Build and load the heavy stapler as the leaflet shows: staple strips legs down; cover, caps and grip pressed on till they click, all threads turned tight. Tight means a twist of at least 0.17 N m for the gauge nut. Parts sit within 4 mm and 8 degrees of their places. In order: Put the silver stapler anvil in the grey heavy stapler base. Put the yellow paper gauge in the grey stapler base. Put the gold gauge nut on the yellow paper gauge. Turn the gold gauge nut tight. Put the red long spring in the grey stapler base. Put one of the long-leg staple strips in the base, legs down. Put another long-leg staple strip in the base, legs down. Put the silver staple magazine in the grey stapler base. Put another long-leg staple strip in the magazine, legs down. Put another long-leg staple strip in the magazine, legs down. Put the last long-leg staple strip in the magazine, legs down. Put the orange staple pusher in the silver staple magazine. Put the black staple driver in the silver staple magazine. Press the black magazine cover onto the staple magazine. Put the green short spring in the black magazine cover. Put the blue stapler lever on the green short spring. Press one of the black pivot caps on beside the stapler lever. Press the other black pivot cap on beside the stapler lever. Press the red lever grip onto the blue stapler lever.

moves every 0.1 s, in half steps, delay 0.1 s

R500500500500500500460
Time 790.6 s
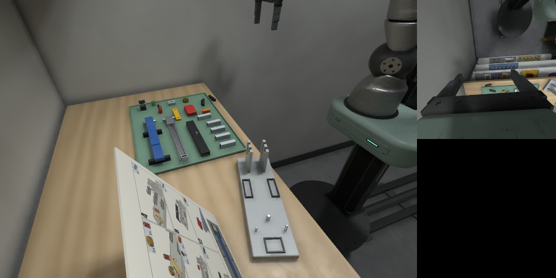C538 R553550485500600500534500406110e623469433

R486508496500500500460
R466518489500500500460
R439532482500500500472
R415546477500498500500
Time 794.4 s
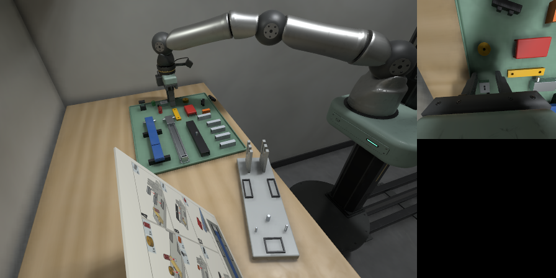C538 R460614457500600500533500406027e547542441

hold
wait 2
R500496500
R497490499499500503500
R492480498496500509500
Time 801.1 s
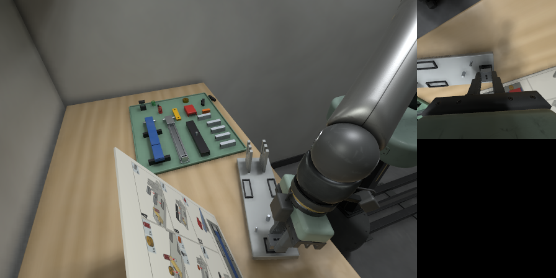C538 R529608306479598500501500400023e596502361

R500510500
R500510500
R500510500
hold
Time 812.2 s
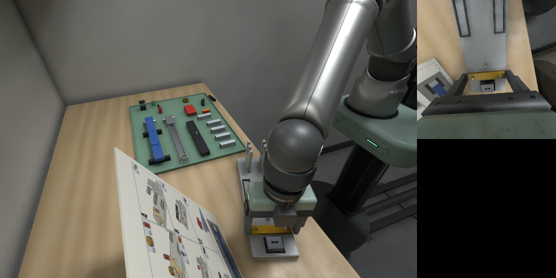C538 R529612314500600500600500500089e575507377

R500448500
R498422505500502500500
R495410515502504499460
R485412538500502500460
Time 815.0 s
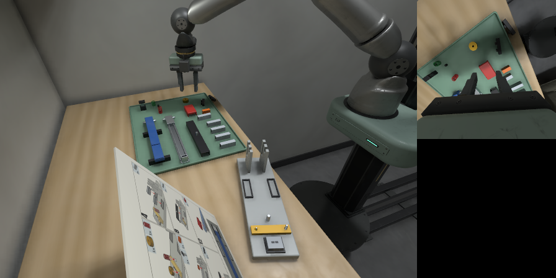C538 R479595449500600500599499485042e564507442

R479558556501502502500
R487554530500502500500
R495538512
R498518501
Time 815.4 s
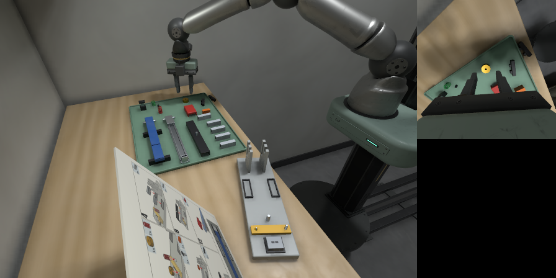C538 R474606462500600500599499483042e558518448

R500506500
hold
hold
hold
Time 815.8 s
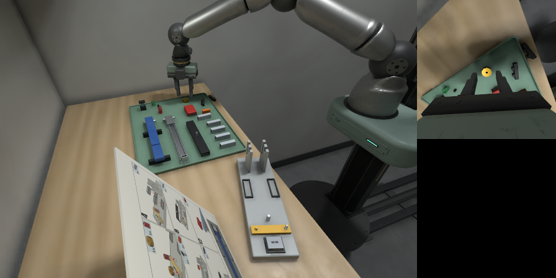C538 R474608462500600500599500483042e558519449

R501512497
R501524497
R500526500
R500520500
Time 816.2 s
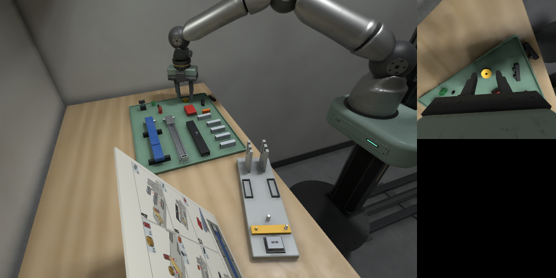C538 R474612462500600500599500483042e557520449

R500512500
hold
hold
R500498500500502500460
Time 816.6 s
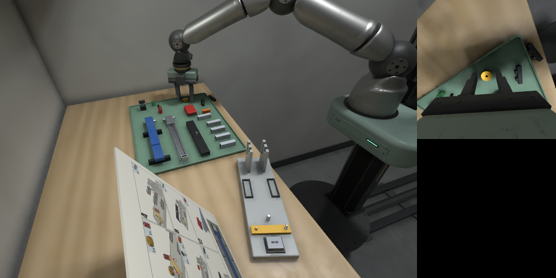C538 R474614462500600500599500483042e557522449

R500498500500502500460
R500500500500500500472
hold
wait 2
R500488500
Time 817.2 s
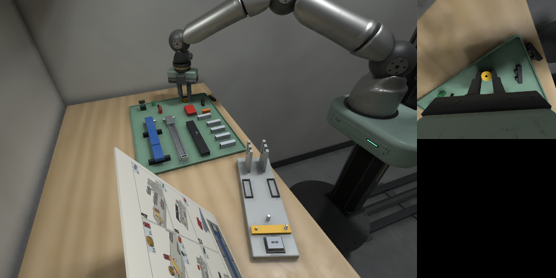C538 R474614462500600500598500483023e557522449

R502472499
R501446497
R502422492500498500500
R509400479500496500500
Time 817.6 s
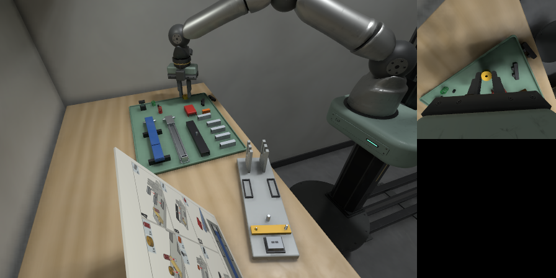C538 R474607462500600500598500483023e558519448

R517396461500496500500
R529426430
R541462403502496499500
R548488390
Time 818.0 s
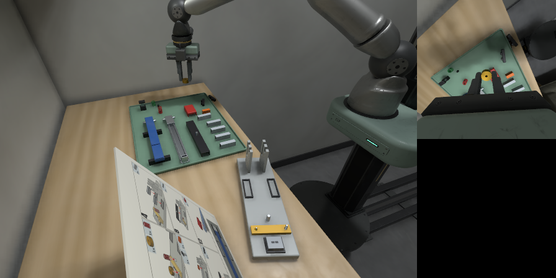C538 R478588453500600500599500485023e565506443

R549498387499498498500e534454462
R549502387497496499500
R549502387
R549500387500498500500
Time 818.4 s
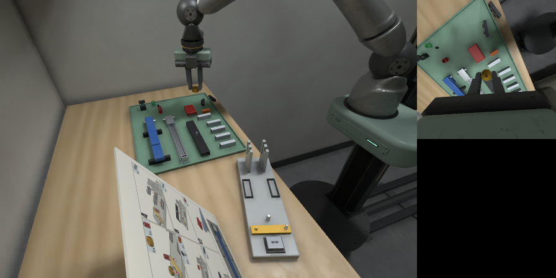C538 R488586428500600500599500488023e572495434

R549502387500496500500
R549502387
R548502386499496498500
R548500386
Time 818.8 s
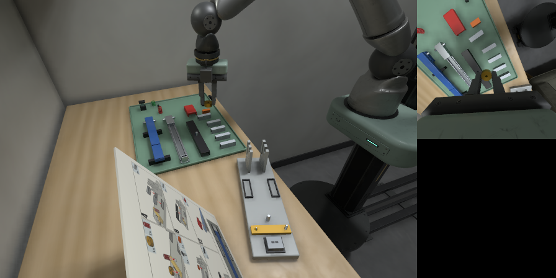C538 R499587403500600500600500490023e578489424

R549502387500496500500
R549502387500496500500
R549502387
R549502387500498500500
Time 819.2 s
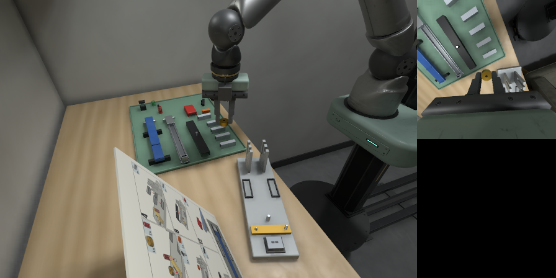C538 R510587378500600500600500493023e581486413

R549500387500496500500
R549502387499496498500
R549502387499496498500
R549502387
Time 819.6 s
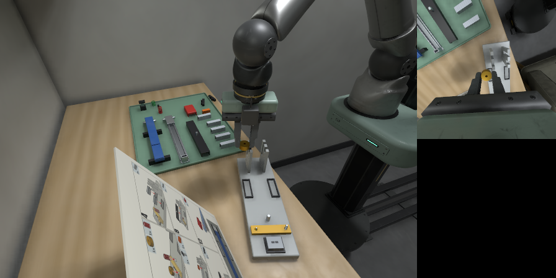C538 R521588353500600500600500495023e583487403

R549502387498496501500
R547510388498496501500
R545522394500496500500
R534548418
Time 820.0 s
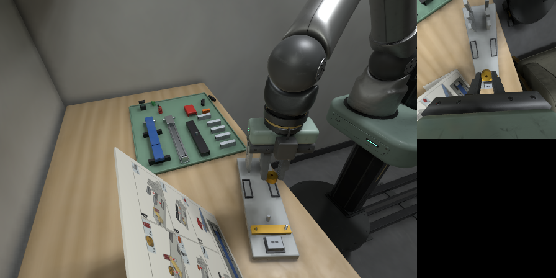C538 R532589325500600500600500498023e583493387

R522568446500498500500
R510564473498498501500
R506544490
R503520501
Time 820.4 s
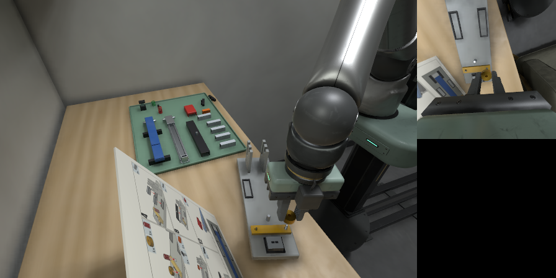C538 R537601314500600500600500500023e581499380

hold
R498500501
hold
hold
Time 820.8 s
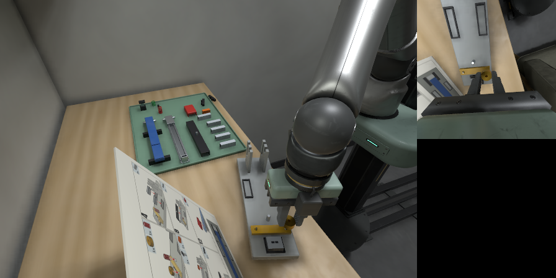C538 R537604314500600500600500500023e581500379

hold
R501502502
R501506502
R501508502
R500508500
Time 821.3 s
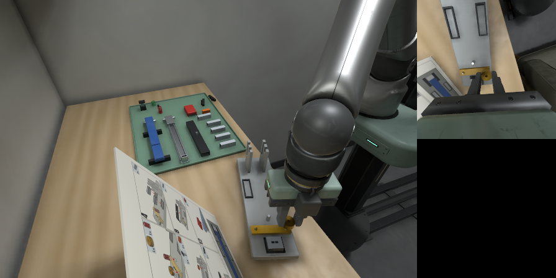C538 R537604314500600500600500500023e580500379

R500508500
R500510500
R500510500
R500510500
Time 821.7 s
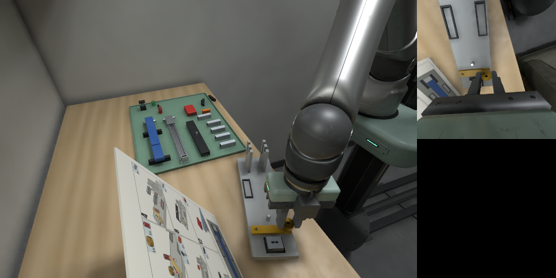C538 R537606314500600500600500500023e580501379

R500506500
R500502500
hold
hold
R500500500500528500500
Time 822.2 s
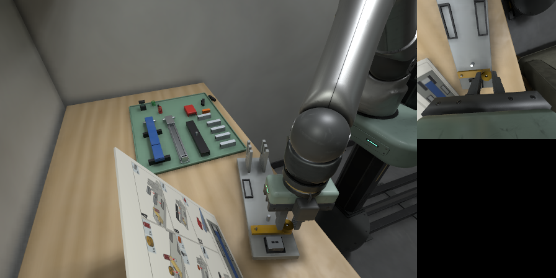C538 R537608314500600500600500500023e580501379

R500502500500560500500
R500502500500586500500
R500502500500604500500
R500502500500612500500
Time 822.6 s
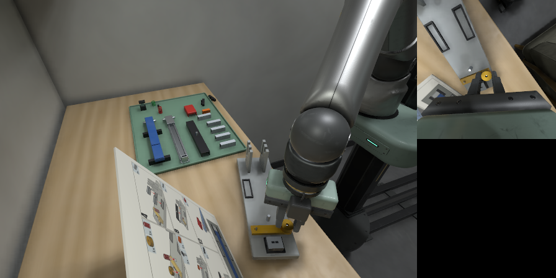C538 R537608314500600500592500461023e582500376

R498502501500614500500
R498502501500612500500
R498502501500614500500
R498502501500614500500
